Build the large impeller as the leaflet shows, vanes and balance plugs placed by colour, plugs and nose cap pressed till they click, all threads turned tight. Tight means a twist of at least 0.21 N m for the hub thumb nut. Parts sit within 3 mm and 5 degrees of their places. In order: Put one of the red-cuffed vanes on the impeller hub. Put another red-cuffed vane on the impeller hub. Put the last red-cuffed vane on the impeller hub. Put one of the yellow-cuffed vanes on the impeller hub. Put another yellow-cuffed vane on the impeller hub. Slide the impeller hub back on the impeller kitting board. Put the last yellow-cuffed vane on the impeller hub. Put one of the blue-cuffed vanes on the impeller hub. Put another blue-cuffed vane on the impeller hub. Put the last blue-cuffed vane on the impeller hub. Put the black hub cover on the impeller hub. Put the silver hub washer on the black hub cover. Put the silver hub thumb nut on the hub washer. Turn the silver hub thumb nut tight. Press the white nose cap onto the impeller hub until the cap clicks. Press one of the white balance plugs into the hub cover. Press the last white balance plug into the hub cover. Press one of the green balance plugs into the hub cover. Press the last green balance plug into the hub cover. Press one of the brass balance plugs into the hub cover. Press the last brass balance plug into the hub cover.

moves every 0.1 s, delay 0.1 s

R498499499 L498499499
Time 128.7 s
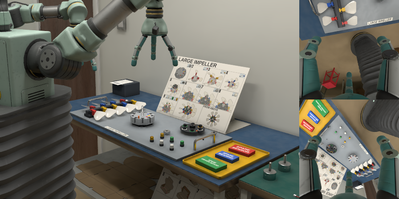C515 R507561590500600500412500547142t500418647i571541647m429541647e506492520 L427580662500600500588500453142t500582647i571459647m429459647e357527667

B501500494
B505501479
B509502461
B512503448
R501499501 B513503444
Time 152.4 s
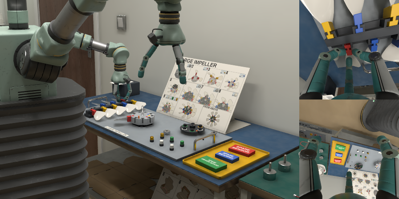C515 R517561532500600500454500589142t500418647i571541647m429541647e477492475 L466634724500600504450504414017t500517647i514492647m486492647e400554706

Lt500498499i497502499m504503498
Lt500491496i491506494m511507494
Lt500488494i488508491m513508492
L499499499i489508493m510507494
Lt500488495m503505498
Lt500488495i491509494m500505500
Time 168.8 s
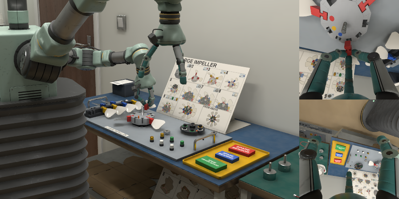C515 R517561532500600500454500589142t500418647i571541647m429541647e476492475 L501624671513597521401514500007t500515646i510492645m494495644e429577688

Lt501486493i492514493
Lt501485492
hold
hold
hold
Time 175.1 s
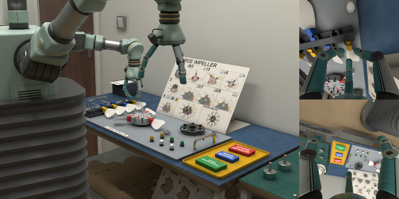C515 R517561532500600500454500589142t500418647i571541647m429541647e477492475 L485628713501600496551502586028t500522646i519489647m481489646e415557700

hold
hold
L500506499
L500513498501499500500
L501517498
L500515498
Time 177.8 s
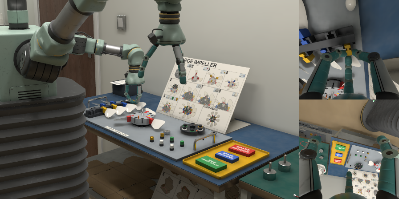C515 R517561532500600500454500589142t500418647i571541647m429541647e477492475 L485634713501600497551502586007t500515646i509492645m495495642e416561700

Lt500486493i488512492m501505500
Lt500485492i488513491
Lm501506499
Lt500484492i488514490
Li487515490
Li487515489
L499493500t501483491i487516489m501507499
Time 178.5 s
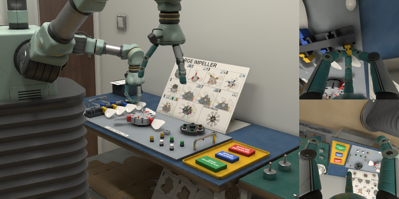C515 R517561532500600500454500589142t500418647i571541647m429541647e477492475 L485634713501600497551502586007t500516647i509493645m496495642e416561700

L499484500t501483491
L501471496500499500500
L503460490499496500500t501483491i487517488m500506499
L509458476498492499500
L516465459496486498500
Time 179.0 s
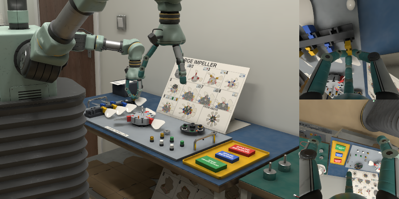C515 R517561532500600500454500589142t500418647i571541647m429541647e477492475 L486626711501600497549502587006t500516647i509493645m495496643e416557700

L523477444495481497500t501482490i488517488m499505499
L528487433494477496500
L530494428493475496500t501482490i488518488m498505500
L531498425493475495500e524518485
L531498425494474494500t501482490m498504501
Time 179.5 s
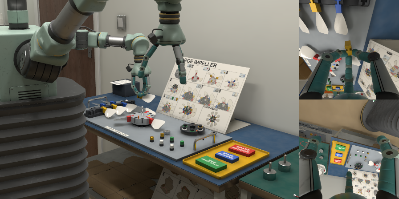C515 R517561532500600500454500589142t500418647i571541647m429541647e477492475 L496619689507599492525506597007t500516647i509493645m495496643e420555698

L530499425494474493500
L529499429495475493500
L526501434495477494500
L522505445496481495500
L516512459497486496500t501481490
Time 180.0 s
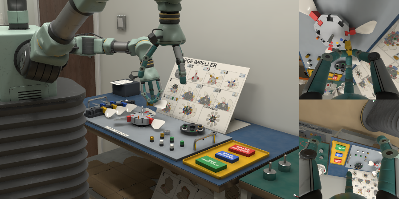C515 R517561532500600500454500589142t500418647i571541647m429541647e476492475 L508619661519598489493512599007t500516647i509493645m494496643e429562691

L509516475498491497500t501481490
L504516487t501481490
L501512495t501481489
Lt501481489
Lt501481489
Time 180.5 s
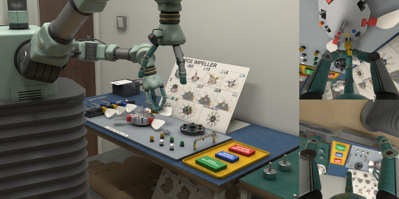C515 R518561532500600500454500589142t500418647i571541647m429541647e476492475 L512625653523597490483515597007t500516646i509493645m494496643e434568687

Lt501481490
Lt501482490
Lt501482490
Lt501481490
Lt501481490
Lt501481490
L498499501t501481490
Lt501481490
Lt501481490
Lt501481490
Lt501481489
Lt501481489
Lt501481490
Lt501481490
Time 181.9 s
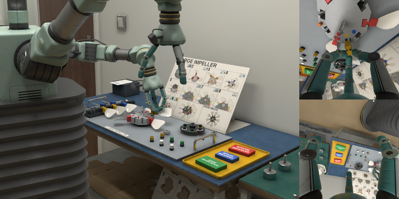C515 R518561532500600500454500589142t500418647i571541647m429541647e476492475 L512625653523597489483515597007t500516646i509493645m494496643e433568687

L498501499502502500500t501481490
L498503499504503500500t501481490
Lt501481490
L499501499t501481490
Lt501481490
Lt501481490
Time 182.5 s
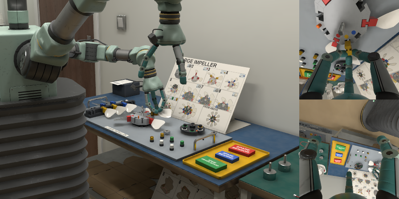C515 R518561532500600500454500589142t500418647i571541647m429541647e476492475 L512626652523597492486511598007t500516647i509493645m494496643e434568686

Lt501481489
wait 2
Lt501481490
Lt501481490
Lt501481490
Lt501481490
Lt501481490
Lt501481490
Lt501481490
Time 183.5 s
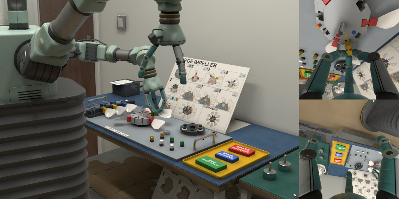C515 R518561532500600500454500589142t500418647i571541647m429541647e476492475 L512626652523597492486511598007t500516647i509493645m494496643e434568686

Lt501481490i489518489
Lt501481490
L498499500t501481489
L498500500
L498502500
L498504500
L498507500t501481490
L498509500t501481490
L499511500t501482490m499503500
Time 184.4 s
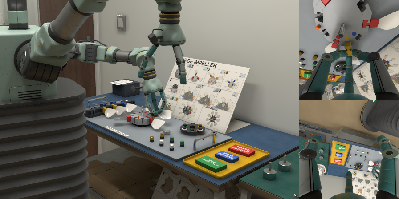C515 R518561532500600500454500589142t500418647i571541647m429541647e476492475 L512628652523597492486511598007t500515646i509493645m494496643e434569686

L499511500t501481489
L499510500t501481489i488518488
L499508500t501481489
Lt501482489
Lt501482490
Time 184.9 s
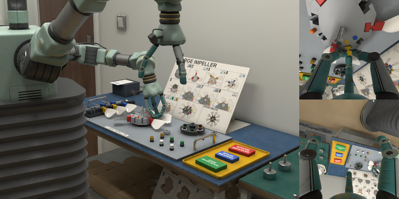C515 R518561532500600500454500589142t500418647i571541647m429541647e476492475 L512632652523597492486511598006t500515646i509493645m494496643e434572686

L498501501
hold
hold
L498502501t501490495i493508495m499502500
Lt500501500i500501500m501500500
Lt500502500i502500500m499499500
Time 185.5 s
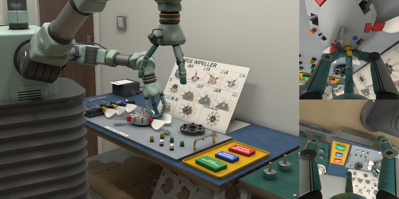C515 R518561532500600500454500589142t500418647i571541647m429541647e477492475 L512633652523597492486511598007t500516646i508492645m494496643e434572686

Lt500502500i503500500m498498500
L499500500t500503500i505499500m496498500
L499498500t500504500i509498501m492496501
L499488500t500505500i512497502m491496502
L497476502500501500500t500501500i512498502m492496502
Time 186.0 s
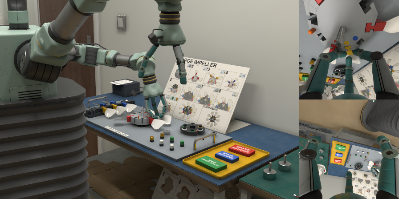C515 R518561532500600500454500589142t500418647i571541647m429541647e476492475 L512633652523597492486511598018t500521647i512490645m488493644e434572685

L487465510500505501500i511499502m495497502
L474461521501510503500t500499500
L458468535502517504500i499500500m498499501
L446479545503522506500i496500500
L437490552503526507500i496501500
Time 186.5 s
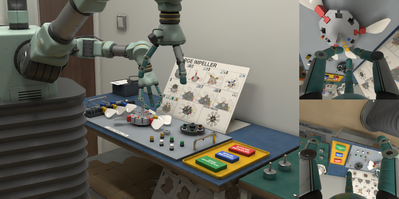C515 R518561532500600500454500589142t500418647i571541647m429541647e476492475 L504621659519598491496509599030t500522647i522488647m482489646e430564691

L433496555504528507500i499502500
L431500556505528507500
L431501556505528506500i505502502
L435501553505526506500i505502501
L440504549505524505500i506503502
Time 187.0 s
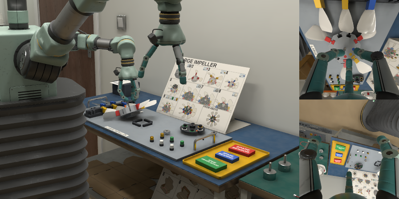C515 R517561532500600500454500589142t500418647i571541647m429541647e477492475 L479620680507599492532505595027t500522647i517488646m481489646e409558703

L453511537504520504500i502500500
L466518526503514503500i499499500
L480520515502508502500
L490518507
L497511502
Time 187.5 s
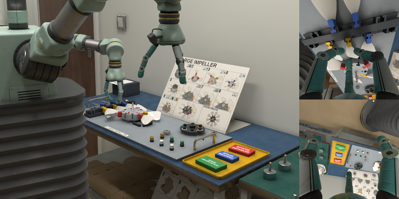C515 R517561532500600500454500589142t500418647i571541647m429541647e477492475 L463626693502600496552503586028t500522647i519489647m481489646e393557708

hold
hold
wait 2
L499499500
L499500500
L499506500501499500500
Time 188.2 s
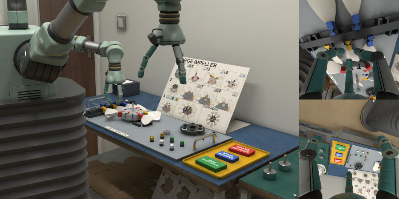C515 R517561532500600500454500589142t500418647i571541647m429541647e477492475 L463628693501600496552503585028t500522647i519489647m481489646e393558708

L499513499501498500500
L499516499
L499515499
hold
L499504500
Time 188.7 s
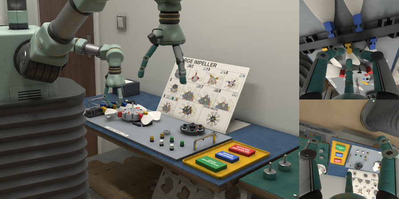C515 R517561532500600500454500589142t500418647i571541647m429541647e477492475 L463633693501600497550502586028t500522647i519489647m481489646e394560707

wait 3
L499499499
hold
Lt500495500i495503500m504502500
hold
Lt500495500i495503500m504502500
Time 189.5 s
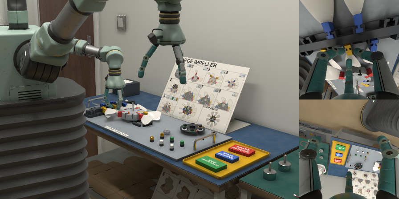C515 R517561532500600500454500589142t500418647i571541647m429541647e477492475 L463634693501600497550502586026t500521647i518490647m482490647e394561707

Lt500495500i495503500m504502500
Lt500499500i495503500m504503500
Lt500500499i499501499m502501500
Lt500493496i492505495m506504496
Lt500486494i486509491m512508492
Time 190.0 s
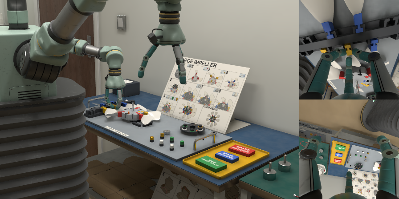C515 R517561532500600500454500589142t500418647i571541647m429541647e477492475 L463634693501600497550502586016t500518647i513492648m487492647e394561707

Lt500483492i482511488m516510489
Li483512488m510509493
Lt500484492i484513489m504506498
Li485514489m503506499
Lm502506498
Li486515488m502506498
hold
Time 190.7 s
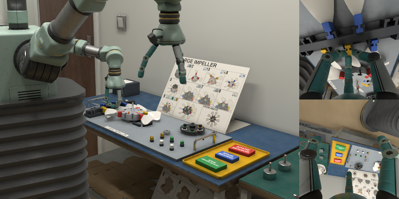C515 R517561532500600500454500589142t500418647i571541647m429541647e477492475 L463634693501600497550502586007t500515646i509493646m495495642e394561707

hold
Li487516488m501506499
hold
L500499499
L501499498t501483491i487517488m499506500
hold
Lt501483491i487518488m498505501
hold
L500499499500500500500t501483490m496505501
hold
L500497499t501482490i487518487m495504501
L500489499
L501478498500501500500
L504464492499506500500
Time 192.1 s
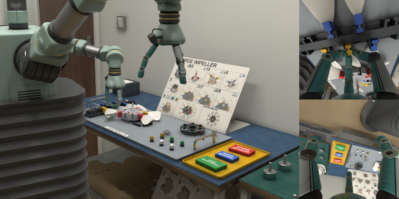C515 R517561533500600500454500589142t500418647i571541647m429541647e477492475 L463633693501600497550502587007t500516646i510494646m494496642e394561707

L507457483498513499500
L513461465496527499500
L519471449494540499500
L526483436493551499500t501482490m499504501
L530492429491557500500t501481490
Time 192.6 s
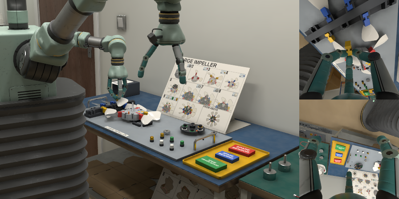C515 R517561532500600500455500589142t500418647i571541647m429541647e477492475 L467620682501600492573505568007t500516646i509494645m493496643e398554707

L531497425491560501500t501481490
L531498425491560502500t501481490
L529499429492556503500t501481490
L526502436493550504500t501481490
L519508450494539503500t501481490
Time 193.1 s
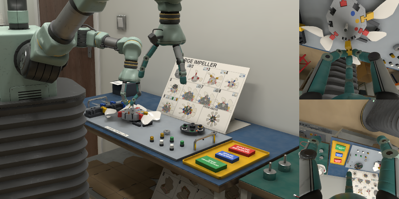C515 R518561532500600500454500589142t500418647i571541647m429541647e477492475 L480619654488598485599511496007t500516646i509494645m494497643e422552697

L513515465496528503500t501481490i488518488
L507517481497516501500t501481490m498503500
L502515491499508500500t501481490
L500510497t501481490
Lt501481490
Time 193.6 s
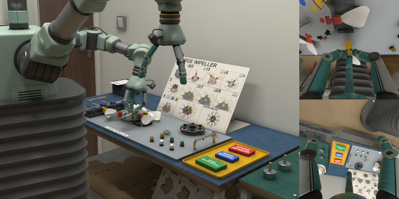C515 R518561532500600500454500589142t500418647i571541647m429541647e476492475 L484624642480597485593513465007t500516646i509494645m493497643e436554687

L499501500t501481490
Lt501481490
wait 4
L498499501
L497499501
hold
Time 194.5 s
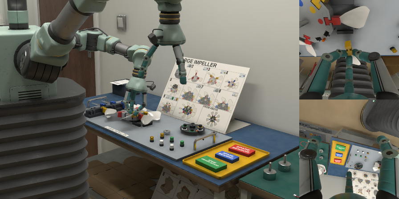C515 R518561532500600500454500589142t500418647i571541647m429541647e476492475 L484625642481597486593513465007t500516646i509494645m493497643e436555687

hold
hold
L499498501
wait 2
L497489502
L494480506
L485474518499501499500
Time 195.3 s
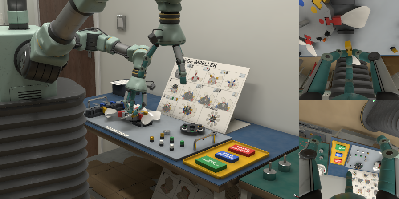C515 R518561532500600500454500589142t500418647i571541647m429541647e477492475 L484625642481597486593513465007t500516646i509494645m493497643e436554687

L476475530499502498500
L470486538499502498500
L470498539499502498500
L476512531
L484520520500501499500
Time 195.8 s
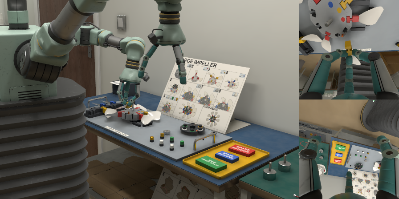C515 R517561532500600500454500589142t500418647i571541647m429541647e476492475 L476618653483597485592511463007t500516646i509494645m493497643e425549695

L491520510
L495516504
L498509501
hold
hold
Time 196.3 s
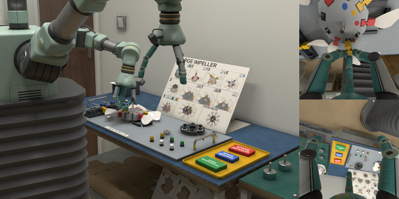C515 R518561532500600500454500589142t500418647i571541647m429541647e477492475 L472625658483597485592510462007t500516646i509494645m493497643e420553698

hold
hold
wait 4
L499501499
L499503499
L499504499
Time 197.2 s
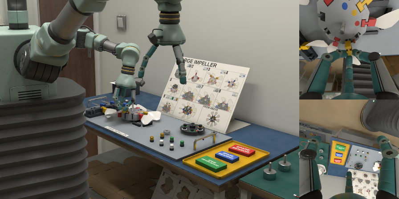C515 R517561532500600500454500589142t500418647i571541647m429541647e477492475 L472625658483597485592510462007t500516646i509494645m493497643e421553698

hold
hold
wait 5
L498499501499500499500
L498500501
L498502501
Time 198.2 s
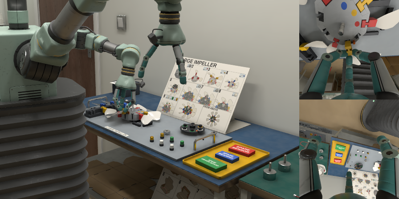C515 R517561532500600500454500589142t500418647i571541647m429541647e477492475 L472626658483597485592510462007t500516646i509494645m493497643e421554698

L498504500
L498507500
L498509500
L499511500
L499512500
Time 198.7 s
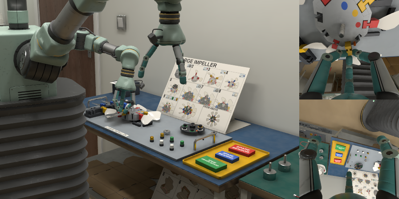C515 R517561532500600500454500589142t500418647i571541647m429541647e477492475 L472629658484597484592509462007t500516646i509494645m493497643e420555698

L499510500
L499508500
L499505500
hold
hold
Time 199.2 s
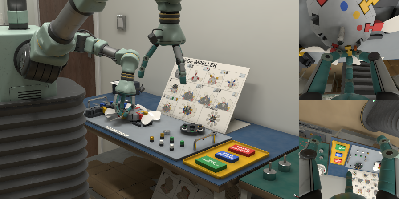C515 R517561532500600500454500589142t500418647i571541647m429541647e477492475 L472632658484597484592509462007t500516646i509494645m493497643e420558698

hold
Lt501486492i489510492m499502500
L499503500t500495498i497505498m500501500
Lt500501500i501500500m499500500
L498502500t500502500i503500500m498499500
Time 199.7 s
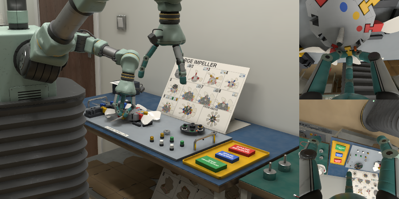C515 R517561532500600500454500589142t500418647i571541647m429541647e477492475 L472633658484598485592509462007t500516646i507492645m493496643e421558698

Lt500503500i505500500m497498500
L498498499t500504500i506499501m496497501
L498488499t500513500i518494502m487492502
L498477500500499500500t500519500i529488502m479488503
L501470503501495499500t500523500i538483499m474485502
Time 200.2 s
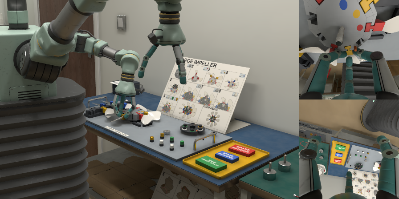C515 R517561532500600500454500589142t500418647i571541647m429541647e477492475 L472633658484597485592509462021t500524647i512490645m487493644e420558698

L503470505502490498500t500524499i540481495m474484501
L505478507502486498500t500525499i529484497m474485500
L505488508503483497500t500519500i512492501m480488500
L507495509503481497500i500498503
L507499509504480497500
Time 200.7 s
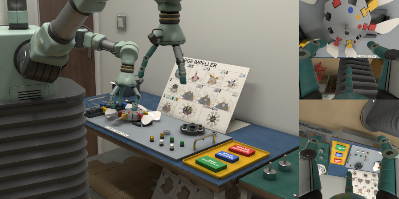C515 R517561532500600500454500589142t500418647i571541647m429541647e477492475 L474624659488598485596508474110t500561646i560466644m449471647e418553699

L507501509504480498500
L507501510505480498500
L508501510505481498500
L508501509505481498500
L508501509505481498500
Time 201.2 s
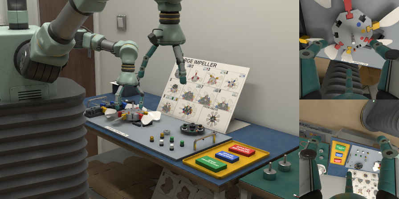C515 R517561532500600500454500589142t500418647i571541647m429541647e477492475 L477624663495599488600506501114t500565647i557467646m444468647e417554700

L507501509505480498500
L507501509505480498500
L507501509505480499500
L508501509505480499500
L508501509505481500500
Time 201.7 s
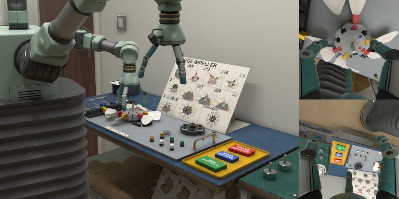C515 R517561532500600500454500589142t500418647i571541647m429541647e477492475 L480625667499600494596502527114t500565647i557467646m444468647e417555699

L507501508504483500500
L506501506504485500500
hold
L501499502
hold
